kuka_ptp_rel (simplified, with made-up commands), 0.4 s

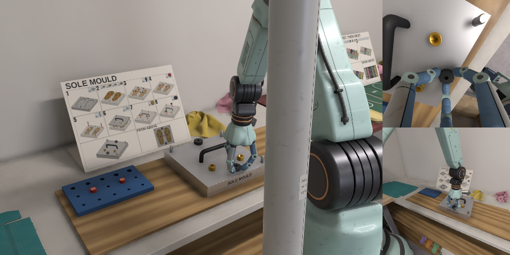R joints 20 27 119 7 26 161, 385 -145 70, 2 0 -100, -99 13 -2, 28, tips 0 -22 147, 19 11 147, -19 11 146. Torso joints 280. Base. Camera -297 527 657, 73 -53 -44, -58 -82 3

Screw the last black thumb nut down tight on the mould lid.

PTP_REL {A1 0.09, A2 -0.14, A3 0.22, A4 0.37, A5 -0.33, A6 -22.20}
GRIP(35.4)
SET_thumb({thumb_x 0.0, thumb_y -4.0, thumb_z 0.4})
SET_index({index_x 3.2, index_y 1.4, index_z 0.3})
SET_middle({middle_x -2.8, middle_y 2.7, middle_z 0.2})
